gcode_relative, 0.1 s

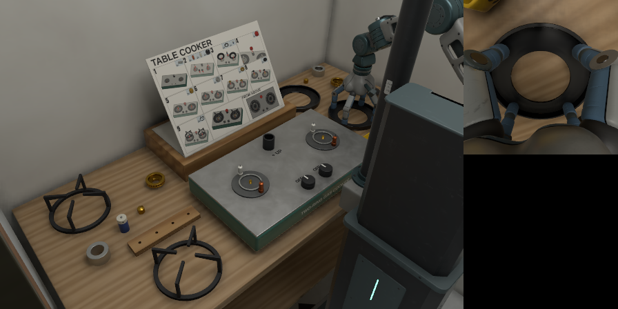R 306 466 22, 0 0 -100, -24 97 0, 133, tips 0 -76 158, 76 0 158, 0 76 158, -76 0 158. Base. Camera -794 -192 832, 48 60 -64, 77 -64 -2

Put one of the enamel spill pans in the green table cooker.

G91 G1 X0.0 Y0.0 Z0.0 A0.0 B0.0 C0.0 S156.4
M100 (thumb) 0.0 -4.2 -0.7
M100 (index) 3.6 0.0 -0.8
M100 (middle) 0.0 4.3 -0.8
M100 (ring) -4.4 0.0 -0.7
